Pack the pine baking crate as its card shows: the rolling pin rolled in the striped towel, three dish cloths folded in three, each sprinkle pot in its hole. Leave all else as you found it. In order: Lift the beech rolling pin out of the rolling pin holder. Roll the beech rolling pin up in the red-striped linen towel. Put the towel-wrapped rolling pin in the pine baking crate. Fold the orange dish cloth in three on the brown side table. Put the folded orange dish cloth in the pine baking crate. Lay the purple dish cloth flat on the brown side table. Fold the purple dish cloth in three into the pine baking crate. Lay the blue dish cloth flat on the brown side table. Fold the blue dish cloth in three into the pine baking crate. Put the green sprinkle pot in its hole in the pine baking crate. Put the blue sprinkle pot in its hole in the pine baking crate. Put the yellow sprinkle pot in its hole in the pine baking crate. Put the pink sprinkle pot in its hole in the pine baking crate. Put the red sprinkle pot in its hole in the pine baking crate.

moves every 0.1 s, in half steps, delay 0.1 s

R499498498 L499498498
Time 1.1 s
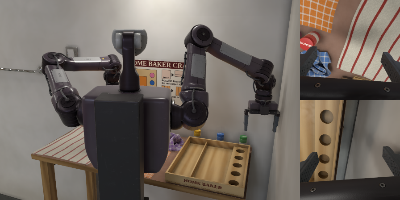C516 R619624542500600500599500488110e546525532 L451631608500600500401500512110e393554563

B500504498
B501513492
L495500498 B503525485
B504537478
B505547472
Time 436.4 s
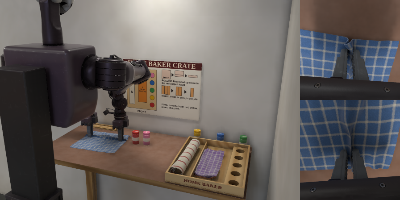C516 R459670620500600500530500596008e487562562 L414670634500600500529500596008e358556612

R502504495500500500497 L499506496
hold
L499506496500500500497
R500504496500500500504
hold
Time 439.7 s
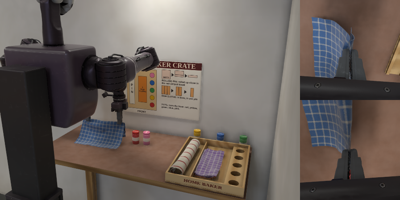C516 R458643618499600500531500595002e496546559 L412643632500600500530500595002e349541610

R488446477e501458493 L489446478500502500500
R488448475e499452492 L489446478
R487450473500502500500e499460492 L487450477501502502500e487470490
R487452473e497460493 L487452477e491462488
R486458471498504501500e497466493 L486456476498504501500e487470488
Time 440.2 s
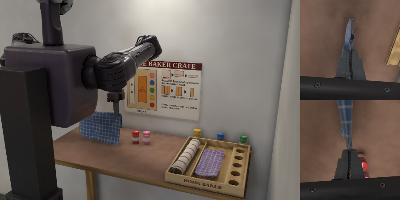C516 R455628612500600500532500595002e499534556 L409628627500600500532500595002e342534607

R483460468e494466491 L483460474e482480488
R480460467500504500500e494462490 L481462473500504500500e481476484
R477460464500504500500e496470491 L477460468e479470480
R474462461500504500500e494470490 L476462467500504500500e477476481
R472464457500504500500e488464487 L475464465e477478479
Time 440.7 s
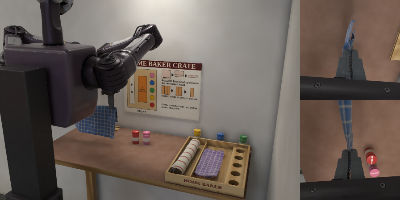C516 R449616604500600500535500594002e499523553 L404617621500600500535500594002e335526602

R472468457e491472488 L474466463498504501500e478476477
R474472461500504500500e495484493 L476470467500504500500e477484479
R478476466 L480478471
R483484474 L485486478499502503500
R490492485 L491490484
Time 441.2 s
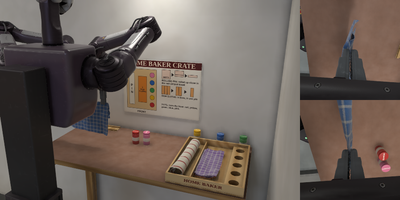C516 R441608594500600500538500592002e497516550 L396608612500600500538500593002e327522596

R496496491498502501500 L497494493500502500500
hold
hold
hold
hold
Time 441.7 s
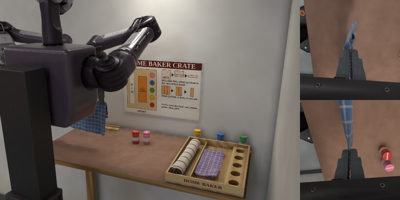C516 R439607592500600499539501592002e497516550 L395607611500600500539500592002e325522595

hold
hold
B500500499
B502497493
B505493483
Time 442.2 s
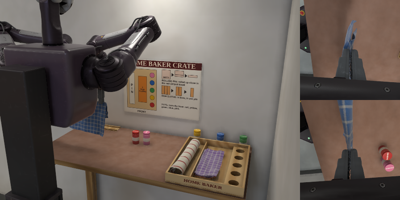C516 R440607592500600499539501592002e497516550 L395607610500600500539500592002e325522595

B508488472
R510500498 B511484461
L509498496 B514479452
B516476444
B517473437
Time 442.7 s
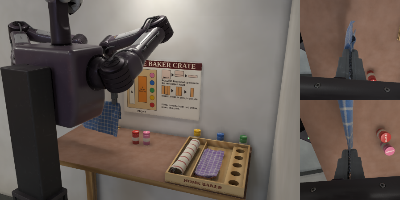C516 R460607589500600499550501587002e512516540 L418607613500600500550500587002e347522606

B518471431
B520469427
B520467424
B520467424
B520468425
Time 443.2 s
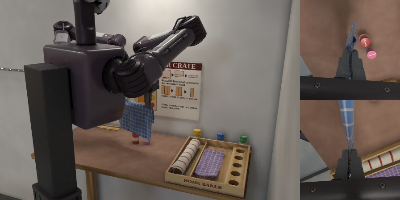C516 R502607573499600499571501570002e539516512 L468607607500600500571500570002e398522619

B519469427
B518471432
B517474438
B515477446
B512481455
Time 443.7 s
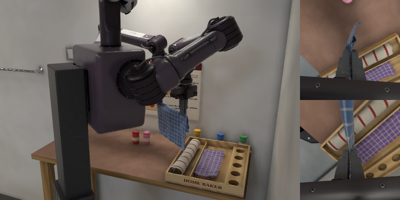C516 R538607546499600500588501548002e557516477 L515607588499600500588500548002e450522619

B510485464
B508490474
B504494486
hold
hold
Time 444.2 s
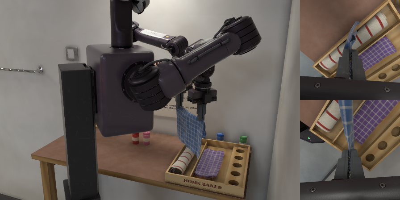C516 R553607530499600500593501537002e563516460 L535607575499600500593500537002e474522614

hold
hold
hold
hold
hold
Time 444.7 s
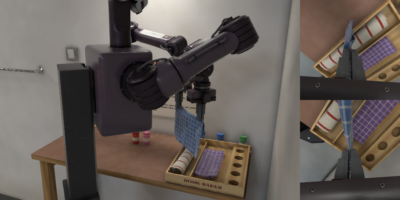C516 R552607531499600500593501537002e563516460 L534607575500600500593500537002e474522614

hold
hold
hold
hold
hold
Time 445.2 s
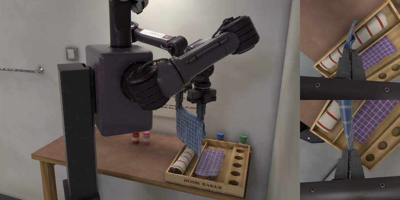C516 R552607531499600500593501537002e563516460 L534607575500600500593500537002e474522614

hold
hold
hold
hold
hold
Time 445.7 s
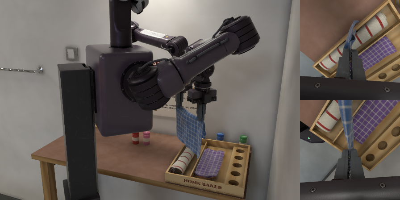C516 R552607531499600500593501537002e563516460 L534607575500600500593500537002e474522614

R499500496500502500500 L503498497500502500500
R500500494500506500500e496492500 L508498499500506500500
R501498493500510500500e493486499 L517498500500510500500
R501498491500514500500e495490498 L524500501500514500500
R501500491502518499500e500498496 L530502501500518500500
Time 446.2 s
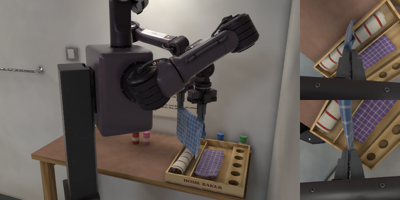C516 R552607530499600500594501533002e562514460 L536607576500600500594500533002e476521613

R501502491502520499500 L535502501502520499500
R501504491500520500500 L537500500501520497500
R501504493500520500500 L537500500499522498500
R501502493499522498500 L534502499500522500500
R501504493499522498500 L534504499500520500500
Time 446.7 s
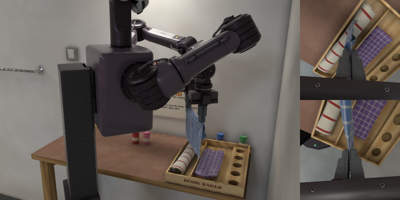C516 R553608529499600500599501515002e563515458 L546608576500600500599500514002e483520610

R500506496500520500500 L536504498499520498500
R500506496500520500500 L535504497501522497500
R501506497500520500500 L535506495502522499500
R501508497502520499500 L535508495500520500500
R501512497502522499500 L536510494500520500500e536496477
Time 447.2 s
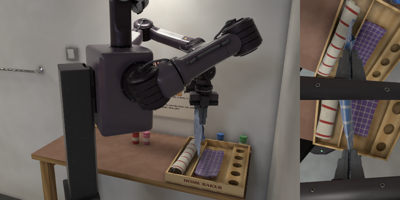C516 R554610528500600500600500494002e564518458 L556610576500600500600500494002e492519606

R501512497500522500500 L536512494500520500500
R501514497500520500500 L536514494502520499500
R502516499500520500500 L534516493501520497500
R502516499500518500500 L530514494499520498500
R500512500500516500500e501506508 L526512494500516500500
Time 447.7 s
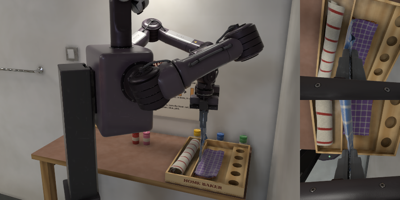C516 R555614528500600500597500474002e565521459 L567614575500600500597500474002e501519600

R498508501500512500500 L517508493500510500500
R499504498502506499500 L509504494502508499500
L503502497
hold
R497498499
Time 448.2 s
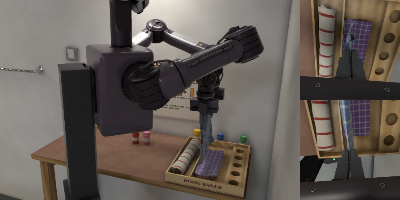C516 R555616529500600500594500466002e566523459 L572617574500600500594500465002e505520597

hold
hold
hold
R499500496
hold
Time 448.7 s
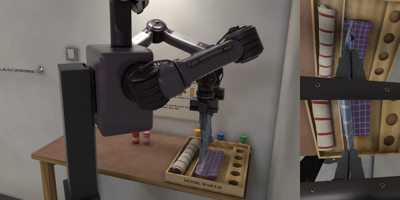C516 R555616529500600500594500466002e566523460 L572617574500600500594500465002e505520597

R499498496500502500500
hold
hold
hold
hold
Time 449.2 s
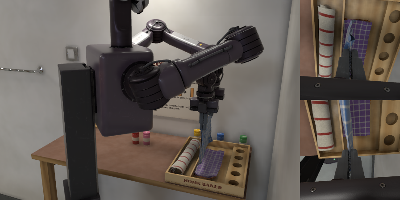C516 R555616529500600500594500465002e566523459 L572617574500600500594500465002e505520597

hold
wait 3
R497502497 L497500497
R495504498 L495504498
R493510499 L493508499498500501500
R491514499 L491512499
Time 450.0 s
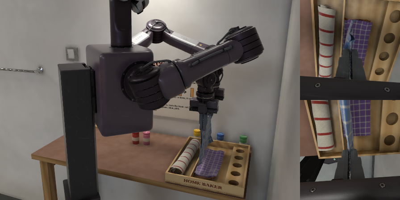C516 R555617529500600500594500465002e566523460 L571617574500600501594500465002e505520598

R491518499 L493516499
R495520498 L495520498
R500522496 L499520496
R506522493 L504520494
R508520493 L509520494e514524498
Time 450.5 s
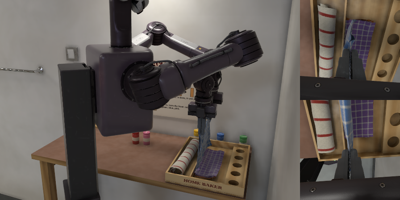C516 R554622529500600500594500465002e567526461 L570622574500600500594500465002e506523599

R509518494 L509520494e513530501
R509518494 L509518494
R510516492 L510516492
R512514491 L512514491
R513516490 L514514492
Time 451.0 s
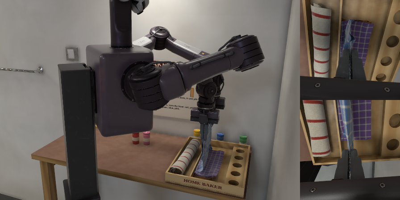C516 R556628528500600500594500465002e568529461 L573628573499600499594500465002e509528598

R516516491 L516514491
R516514491 L516514491499500498500
R516514491 L516514491
R516516491e501504502 L513514490
R516516491 L514514492
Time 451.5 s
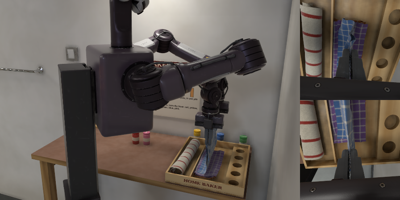C516 R561633526500600500594500465002e569532459 L578633572500600499594500465002e513531595

R514514492 L514514492
R513514490 L514516492
R516514491 L514516492
R516516491 L514514492
R514516492 L514516492
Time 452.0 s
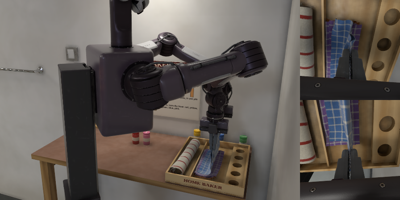C516 R566637524500600500594500465002e570533458 L583637570500600499594500465002e518535591

R514516492 L514516492
R514516492 L514514492
R514514492 L514514492
R514514492 L512514493
R514512492499500496500 L512512493500500496500
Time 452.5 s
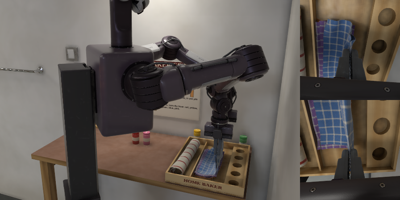C516 R570642523500600500594500465002e570536458 L587642568500600499594500465002e522539587

R512512493497500493500 L513510495500500494500
R507510495496500491500 L507510497496500491500
R499510498496500489500 L499512498496500489500
R492510501496500489500 L490512502496500489500
R484512504496500489500 L486510502496500489500
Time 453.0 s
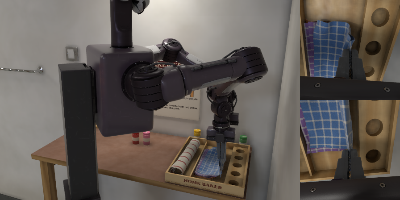C516 R573646521507600497593493465002e570537460 L590646567506600497594493465002e521541588

R481512506496500491500 L482510503496500489500
R478514504498502490500 L478512504496500491500
R478514504498500490500 L479514506498500490500
R480512504496500491500 L479514506498500490500
R482512503496500491500 L480512504496500491500
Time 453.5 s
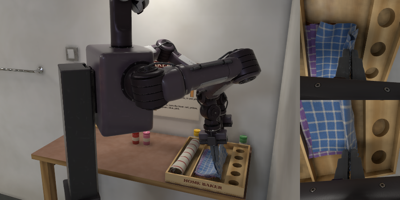C516 R569650523516599494592483465002e568540467 L586650569516598494592483466002e514543597

R482512503498500490500e484504535 L482512503496500491500
R484512502497500488500e484506535 L484512502496500491500e481506516
R484512504496500491500 L484512502496500491500
R484512502496500491500 L484510502496500489500
R484512502496500491500 L484512502497500488500e474524521
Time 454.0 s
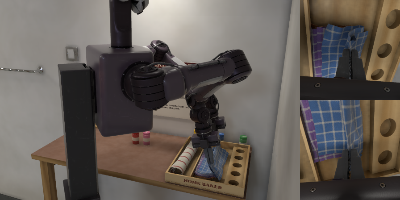C516 R564654525525596490590473466002e564542476 L581653570525596490591473467002e507545604

R484512502496500491500 L484512502498500490500e470526523
R484512502498500490500 L482512503496500491500e471522520
R483512505498500490500e484520524 L484512502496500491500e476520516
R484512504497500493500e487530520 L484512502497500493500
R484512502497500493500e489530515 L484510502497500493500
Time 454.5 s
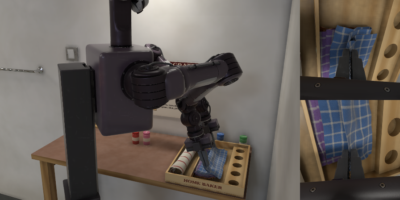C516 R560657527534593487587464467002e560546484 L577657572534593487588464468002e498550610

R484510502499500492500e488526518 L484510502497500493500e475518512
R484510502498500494500 L482510503500500494500e473522513
R484508502499500496500 L484506502500500496500e481520507
R489504500499500496500 L490502502
R493502499 L494502500499500498500
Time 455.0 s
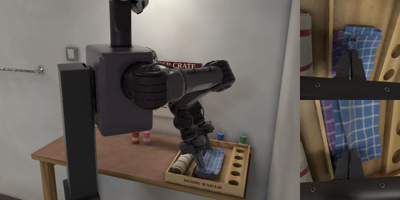C516 R556661528539591485585459468002e556552489 L572661573539591485585458469002e491554614

hold
hold
hold
R497498499
hold
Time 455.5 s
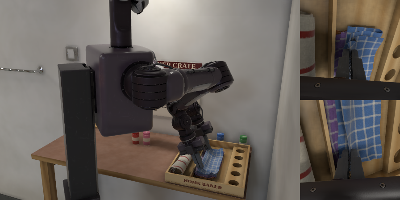C516 R555661528539591485585458468002e555553490 L572661574540591485585457469002e490554614

hold
hold
R499498496500500500522 L499498498500500500522
hold
hold
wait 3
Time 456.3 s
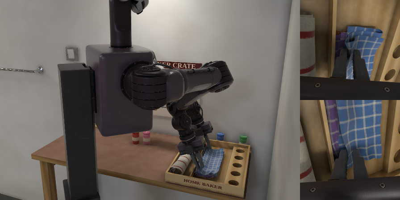C516 R555661528539591484585458468017e555553490 L572661574540591485585458469017e490554614

hold
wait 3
L497496497
R497496499 L496494500
R492488501502500499500 L494488500
R487482501503498501500 L490482502503502501500
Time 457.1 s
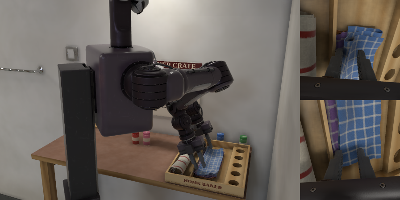C516 R555661529539591485585458468024e555552490 L571660574540591485585458469024e490554615

R487480501501498504500 L488480503504502505500
R487478501502500506500 L486478503503500507500
R489478500503500507500 L489478500503500507500
R494478500504500509500 L494476500503500507500
R495478498504500509500 L497476499504500509500
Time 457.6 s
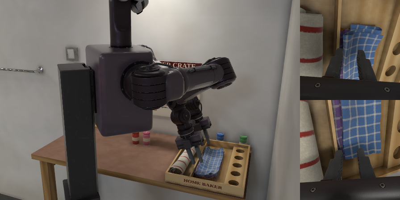C516 R551655530535593487587463468024e557549488 L568655575535593487587463467024e488551615

R497478497504500511500 L497476499504500511500
R497478497505500513500 L496478500505500513500
R495476498504500511500 L496478500505500513500
R494476496503500512500 L497476499504500511500
R494476496503500512500 L496474501504500511500
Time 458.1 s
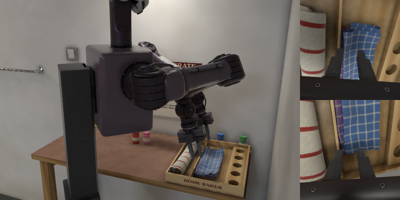C516 R551649530525597491591474467024e562545481 L568649576524597491590474466024e492547613

R496476495504500511500e515482472 L496474501503500514500
R497474497504500511500e513476473 L498474501503500514500
R497478497504500511500e506476483 L499478498504500509500
R499486496503500507500e504482488 L497486499505500507500
R497492497e500488496 L496492500
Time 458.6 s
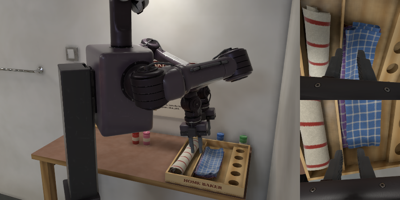C516 R550643530514599495593485466024e565540474 L568643576514599494593485465024e497543611

Re498492501 L497494499
hold
L499498498
hold
R500496494501500502540 L501498497500500500534
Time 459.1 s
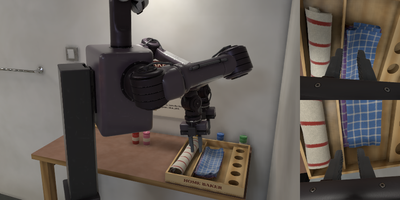C516 R550642530514599495593486466024e565538473 L567642577513599495593486465024e498542610

R500492489501502502540 L506498498503500501500
R501482482501502502540 L514496498509500501500
R503472471501500504540 L526494500513498499500
R508466460502500506530 L538492502517498500500
R508462456503500507500 L542492503522498500500e556488456
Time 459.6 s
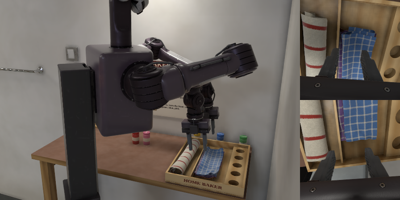C516 R550638525511599496593488465057e567536468 L572641578513599502593488465044e502541607

R508458451503500507500 L545492504523498499500
R508460449501500508500 L543494506522498500500
R506464450501500508500 L542496507522498502500
R503466449501500508500 L542496509523500499500
R504470447502500506500e501482433 L542496509523500499500
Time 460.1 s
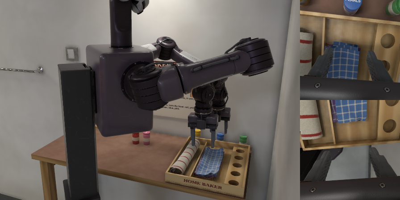C516 R553627512503600499594496465065e570530450 L585640579513596523594496465058e516540594

R506474446502500506500e492468437 L540496510522498500500
R506476446e489468440 L542496507518498497500
R506478446e491482439 L543500506516500496500
R507480443499502503500e488490438 L546504507515500494500
R507482441e485492437 L549508508515500494500
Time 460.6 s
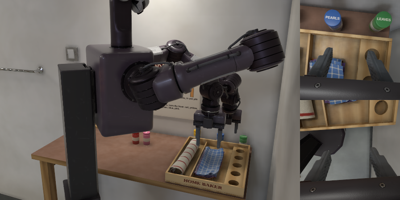C516 R555620497500600500594500465065e568524431 L598640582514590540594501465058e526542580

R506484439 L549510508515500494500
R506484439 L546510507515500494500
R506484439 L540514510515502494500e514558445
R504486440 L538516513514502492500e514566443
R502488441 L529518519515500494500e506570435
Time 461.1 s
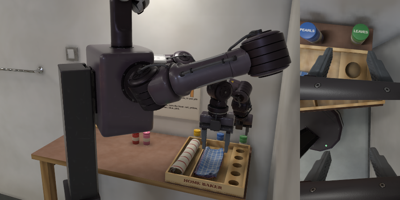C516 R557616479499600501593501464065e563523412 L612644584519583552594501465058e532553564

R502488441 L523516519515500494500e501572428
R501490444 L517514515510502494500e498568430
R499492449 L508516514507502495500
R498494453 L497520519e494534479
R498494451 L496524521e495516509
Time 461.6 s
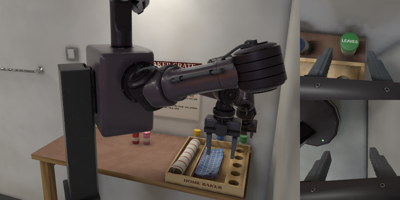C516 R558614463499600501593501464065e553527394 L618650587523577560593500464058e532570547

R496492448 L493532531
R496494452e461522457 L496536532
R495498461e467506470 L502530527
R496500474e477494486 L502520521
R497498486e489494494 L500512515
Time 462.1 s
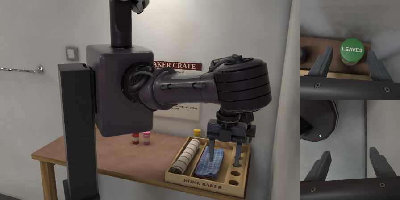C516 R557613451499600500593501465065e542534381 L619659594522577560594501465058e530574552

Re497494499 L499504507501500497500
hold
hold
hold
hold
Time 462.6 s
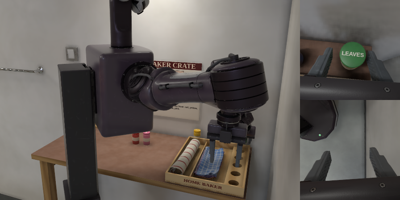C516 R557613450499600500593501464065e540533380 L620660596522576561594500466058e530577554

hold
hold
R495500504
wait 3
L492496501500500500497
hold
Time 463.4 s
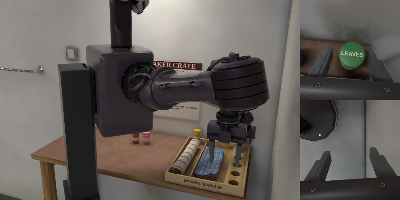C516 R557613450499600500593501464065e540533380 L620660596522576560594500465058e530577554

hold
hold
hold
L491498499500500500497
hold
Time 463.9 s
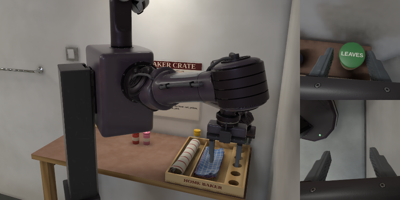C516 R557613450499600500593501464065e540533380 L620660596522576561594500465055e530577554

L491496499500500500497
hold
L494496500500500500497
hold
L492496501499500498497
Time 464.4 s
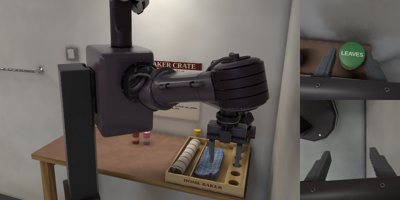C516 R557613450499600500593501464065e540533380 L621660596522576561594501465046e529577554

hold
L491496499500500500497
L491496499
L492496501500500500497
hold
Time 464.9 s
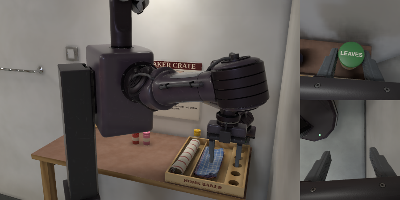C516 R557613450499600500593501464065e540533380 L620660596522577561594500466040e529577554

L492496501500500500497
hold
hold
L491496499499500498497
hold
